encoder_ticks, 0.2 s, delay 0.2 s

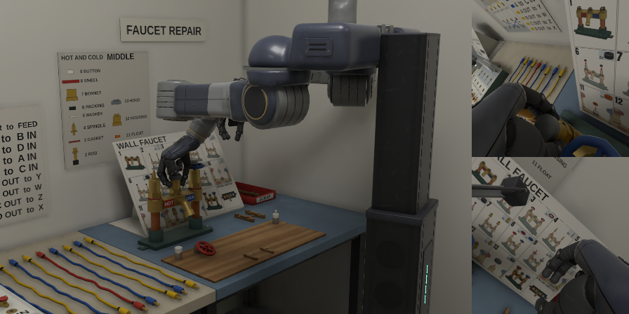R joints 73 94 -85 111 67 -68 51, 490 -305 1092, 0 0 -100, 99 -13 0, 28, tips 15 25 124, 23 68 125, 6 68 125, -10 40 66, -21 39 59. L joints -19 85 -99 52 59 -98 118, 542 -81 988, 0 0 -100, -68 -74 0, 23, tips 16 -27 125, 24 -65 125, 6 -66 125, -10 -42 56, -22 -41 51. Torso joints 649. Base. Camera -394 1158 1380, 50 -84 -20, -86 -51 0
2879,3113,1076,3309,2811,1279,2625,28,15,25,124,23,68,125,6,68,125,-10,40,66,-21,39,59,1837,3018,926,2635,2719,933,3394,23,16,-27,125,24,-65,125,6,-66,125,-10,-42,56,-22,-41,51,649,0,0,2048

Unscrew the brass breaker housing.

2879,3108,1070,3309,2805,1282,2625,28,15,25,124,23,68,125,6,68,125,-10,40,65,-22,39,58,1999,3036,886,2876,2646,1158,3130,33,15,-22,124,23,-70,125,6,-70,125,-10,-41,58,-22,-40,53,653,0,0,2048
